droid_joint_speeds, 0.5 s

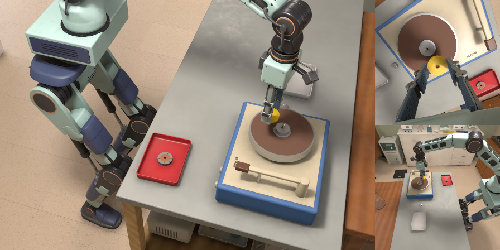R joints 13 50 -5 60 3 70 -3, 644 -173 975, 0 -1 -100, -25 -97 1, 44. Torso joints 365. Base. Camera 667 -1010 1822, -19 64 -75, 95 30 1

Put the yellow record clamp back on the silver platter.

[-0.04, 0.27, 0.01, -0.41, 0.00, 0.15, 0.07, 0.72, 0.000, 0.000, 0.000, 0.000]
